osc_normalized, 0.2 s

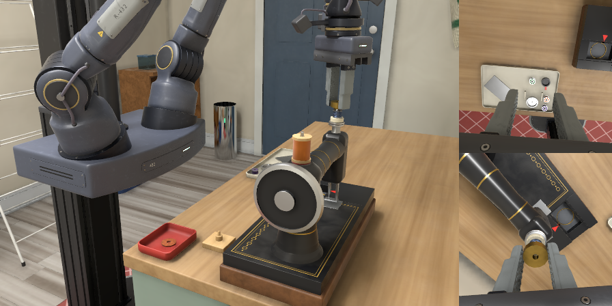R 612 -9 274, 0 0 -100, -80 60 0, 27. L 532 242 321, 0 0 -100, 0 -100 0, 40. Base. Camera 814 -787 434, -47 82 -32, 87 49 -1

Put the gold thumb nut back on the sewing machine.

[0.000, 0.000, 0.000, 0.000, 0.005, -0.008, 0.24, 0.000, 0.000, 0.000, 0.000, 0.000, 0.000, 0.28, 0.000, 0.000, 0.000]
